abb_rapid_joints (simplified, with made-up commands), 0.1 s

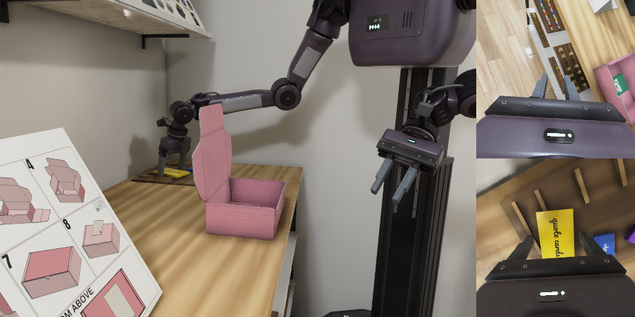R joints 8 25 32 63 -24 -70 60, 431 -605 832, 8 -23 -97, -95 -32 0, 94. L joints 64 62 -124 127 14 -59 109, 393 168 933, 64 -6 -77, 17 -96 22, 32. Torso joints 864. Base. Camera 1051 512 1137, -62 -75 -20, -77 63 2
T_ROB_R: MoveAbsJ [7.8,24.5,31.7,63.5,-23.7,-70.4,59.8], v10, fine, tool0;
T_ROB_R: g_MoveTo 94.0;
T_ROB_L: MoveAbsJ [64.1,61.7,-123.8,127.5,13.5,-58.9,109.3], v10, fine, tool0;
T_ROB_L: g_MoveTo 32.0;
Set_torso [864.2];
Set_base [0.0,0.0,0.0];

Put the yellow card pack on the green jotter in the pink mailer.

T_ROB_R: MoveAbsJ [7.9,24.5,31.6,63.4,-23.7,-70.4,59.8], v10, fine, tool0;
T_ROB_R: g_MoveTo 54.0;
T_ROB_L: MoveAbsJ [64.1,61.7,-123.7,127.5,13.5,-58.9,109.4], v10, fine, tool0;
